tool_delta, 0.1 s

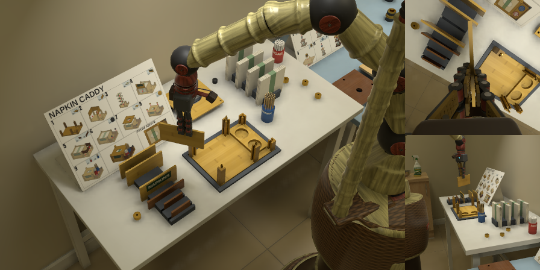R -48 1199 1082, -2 100 1, 27 0 96, 5. Base. Camera 1447, 0 75 66, 100 0 0

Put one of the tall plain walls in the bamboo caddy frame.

R465518504500499532495 B500500500
